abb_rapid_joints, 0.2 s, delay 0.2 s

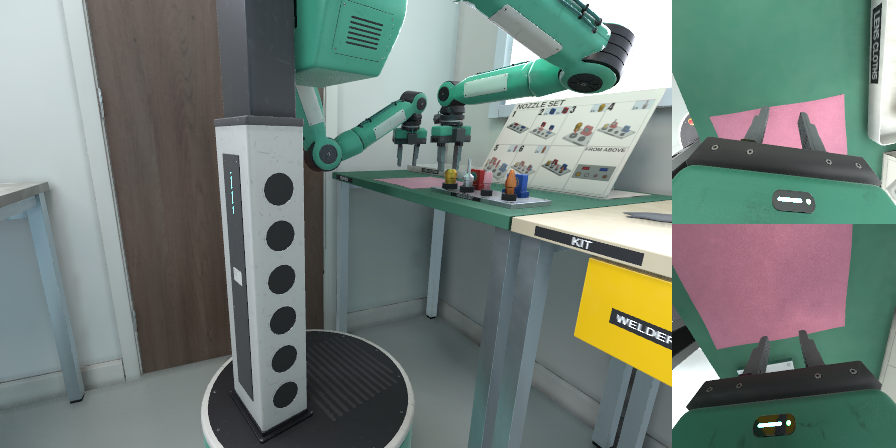R joints 59 29 -87 110 59 -87 7, 471 -67 859, 3 1 -100, 96 -29 3, 44. L joints 12 -9 -14 107 -20 -114 61, 526 147 858, 14 18 -97, 82 -58 1, 43. Torso joints 713. Base. Camera -440 -690 941, 59 77 -24, 79 -61 1
T_ROB_R: MoveAbsJ [59.5,29.4,-86.6,109.7,59.2,-86.9,6.8], vmax, fine, tool0;
T_ROB_R: g_MoveTo 43.5;
T_ROB_L: MoveAbsJ [12.1,-9.4,-13.6,106.6,-20.0,-113.7,60.7], vmax, fine, tool0;
T_ROB_L: g_MoveTo 43.4;
Set_torso [712.9];
Set_base [0.0,0.0,0.0];

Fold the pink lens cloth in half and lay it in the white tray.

T_ROB_R: MoveAbsJ [58.8,30.5,-86.5,111.0,59.9,-87.0,7.2], vmax, fine, tool0;
T_ROB_R: g_MoveTo 46.5;
T_ROB_L: MoveAbsJ [11.1,-9.7,-14.6,107.3,-20.7,-114.9,60.4], vmax, fine, tool0;
T_ROB_L: g_MoveTo 46.4;
Set_base [-0.2,0.0,0.0];
